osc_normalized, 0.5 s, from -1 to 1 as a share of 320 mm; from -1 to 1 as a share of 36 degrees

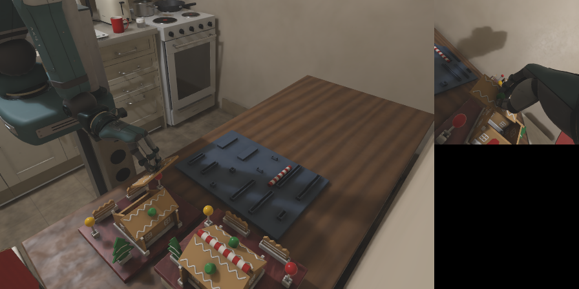R -40 484 1013, -9 56 -82, -15 81 57, 9, tips 15 29 124, 24 55 125, 6 51 125. Base. Camera 208 939 1456, -57 -55 -61, -70 72 0

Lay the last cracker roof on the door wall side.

[0.089, 0.010, -0.005, 0.000, 0.030, -0.111, 1.00, -0.005, -0.001, 0.000, 0.000, 0.000, 0.000, 0.001, 0.002, 0.004, 0.000, 0.000, 0.000]
